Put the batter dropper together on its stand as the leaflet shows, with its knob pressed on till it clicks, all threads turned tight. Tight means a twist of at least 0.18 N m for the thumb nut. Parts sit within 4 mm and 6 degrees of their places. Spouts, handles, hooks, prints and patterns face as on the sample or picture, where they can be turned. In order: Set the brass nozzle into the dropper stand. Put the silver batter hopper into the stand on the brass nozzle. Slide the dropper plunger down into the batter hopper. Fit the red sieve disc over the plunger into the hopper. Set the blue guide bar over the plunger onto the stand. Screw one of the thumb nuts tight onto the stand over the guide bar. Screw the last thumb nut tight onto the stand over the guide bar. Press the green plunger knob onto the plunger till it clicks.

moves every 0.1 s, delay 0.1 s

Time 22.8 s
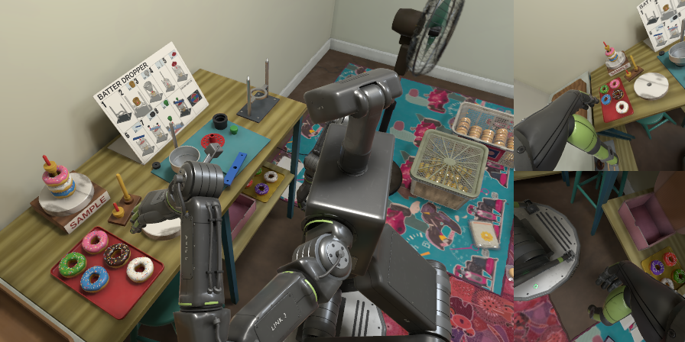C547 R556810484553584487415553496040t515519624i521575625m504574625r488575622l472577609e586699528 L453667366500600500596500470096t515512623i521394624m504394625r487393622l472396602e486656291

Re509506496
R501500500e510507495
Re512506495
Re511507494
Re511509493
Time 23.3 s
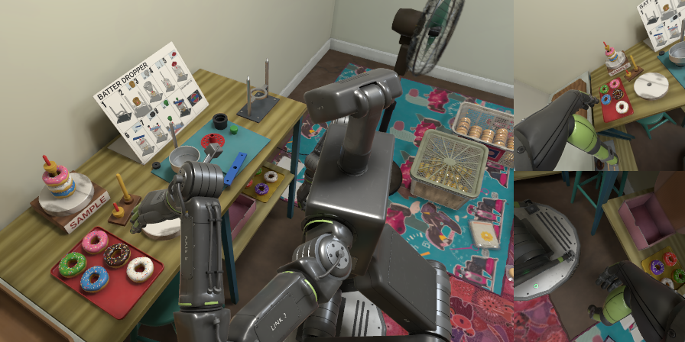C547 R556810484553584487415553496040t515519624i521575625m504574625r488575622l472577609e592701526 L453667366500600500596500470096t515512623i521394624m504394625r487393622l472396602e486656291

Re513510492
Re514510491
Re516511489
Re517513487
Re519515484
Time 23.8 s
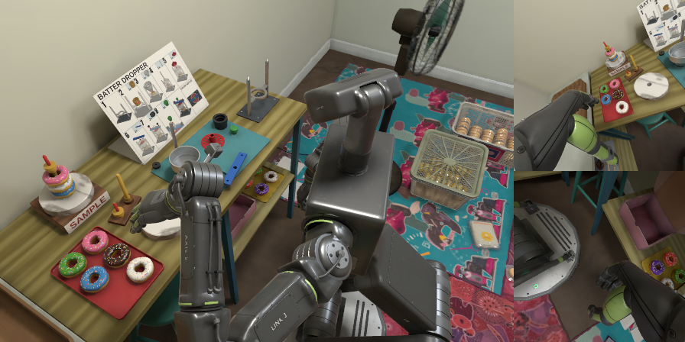C547 R556810484553584487415553496040t515519624i521575625m504574625r488575622l472577609e600705521 L453667366500600500595500470096t515512623i521394624m504394625r487393622l472396602e486656291

Re520517481
R501501500e521519478
Re520522474
Re519523471
Re518524468
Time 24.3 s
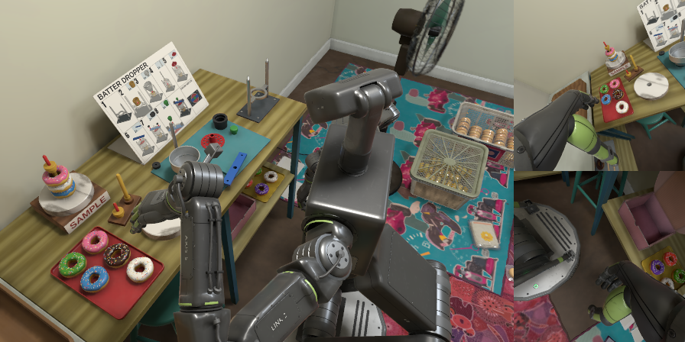C547 R556810484553584487415553495040t515519624i521575625m504574625r488575622l472577609e611713510 L453667366500600500596500470096t515512623i521394624m504394625r487393622l472396602e486656291

Re515525465
R501500499e512526463
Re509526461
Re504523466
R501500500
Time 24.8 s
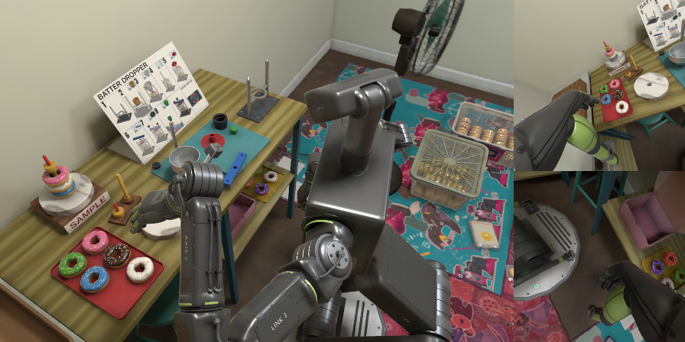C547 R556810484553584487415552495040t515519624i521575625m504574625r488575622l472577609e621725491 L453667366500600500596500470096t515512623i521394624m504394625r487393622l472396602e486656291

R501501500
hold
hold
R501500500500501500500
Re497508492
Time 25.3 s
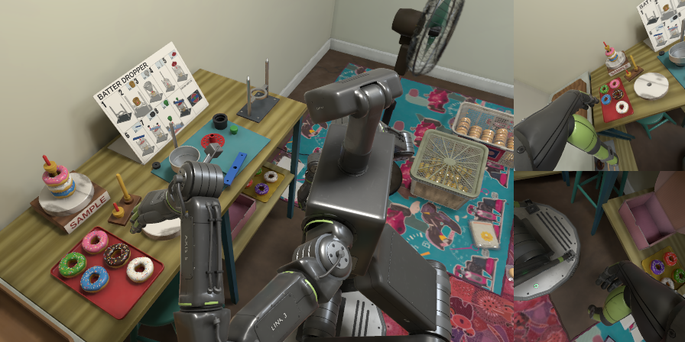C547 R556810484553584487415552495040t515519624i521575625m504574625r488575622l472577609e621727486 L453667366500600500596500470096t515512623i521394624m504394625r487393622l472396602e486656291

Re497516478
Re495521470
Re493521467
Re490520467
Re488519468
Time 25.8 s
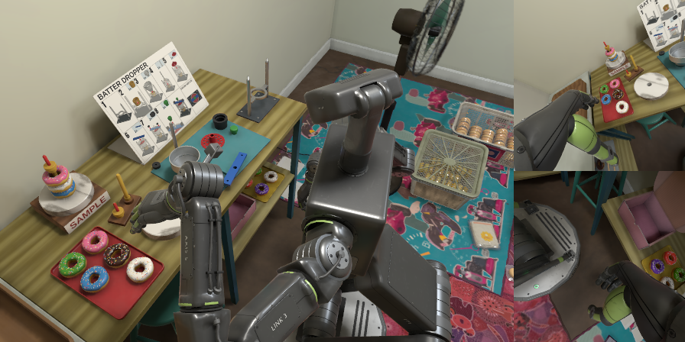C547 R556810484552584486415552496040t515519624i521575625m504574625r488575622l472577609e621734474 L453667366500600500596500470096t515512623i521394624m504394625r487393622l472396602e486656291

Re485519469
R501501499e487514478
Re491508491
hold
hold
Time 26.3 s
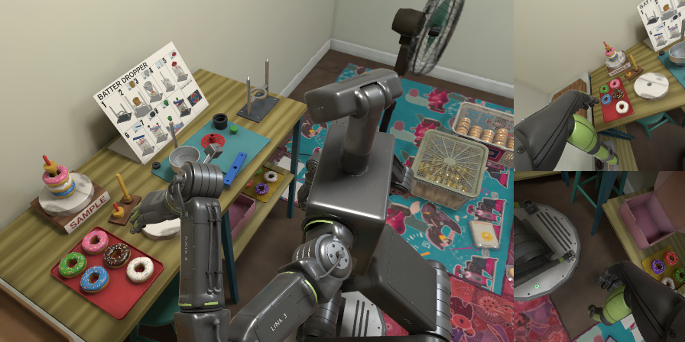C547 R556810484552584486415552496040t515519624i521575625m504574625r488575622l472577609e617740460 L453667366500600500596500470096t515512623i521394624m504394625r487393622l472396602e486656291

hold
Rt500496501i501505501m500503500r500499499
Rt500486502i501516502m501511502r500484492l501492499
Rt500476501i502522501m502522502r501472476l504475490
Rt501475498i502520499m502526500r502471458l507463470
Ri502515497m502520498r503484457l505473457
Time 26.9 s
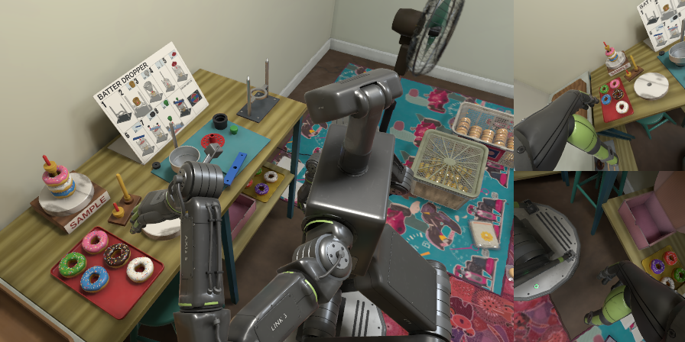C547 R556810484552584487415552496079t515500626i522595627m505591627r488550604l475557603e617740460 L453667366500600500596500470096t515512623i521394624m504394625r487393622l472396602e486656291

Rt500492498r501495472l502489467
Rt500497499l500500482
Rr500500496
hold
B499495500
